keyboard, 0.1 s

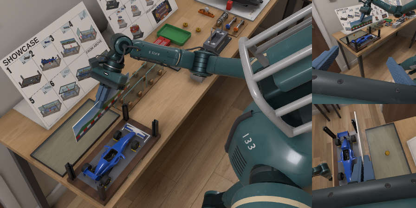R -193 925 798, -37 74 -56, -83 0 55, 2. L -6 828 228, -26 26 93, 94 30 18, 110. Base. Camera 1109, -1 76 65, 100 1 0

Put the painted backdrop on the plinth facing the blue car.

R> a5 f1 s20 x2
